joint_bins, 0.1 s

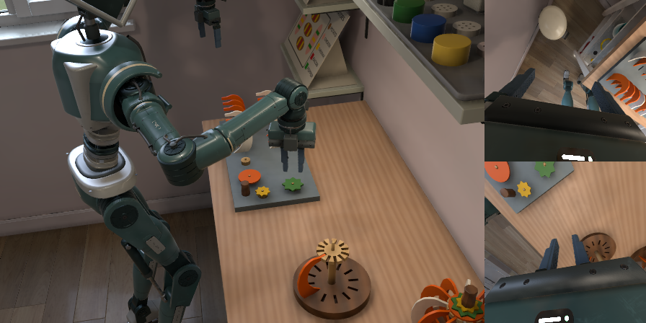R joints 97 99 -85 104 -89 102 -43, 315 -533 1082, 0 0 -100, 75 -67 1, 27. L joints 105 47 -97 88 -80 94 -139, 507 260 1105, 0 0 -100, 0 -100 0, 110. Torso joints 456. Base. Camera -308 -1430 1902, 38 71 -59, 85 -52 -7

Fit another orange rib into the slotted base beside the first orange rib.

125 118 129 134 130 125 123 62 128 128 128 128 128 128 128 255 128 128 128 128
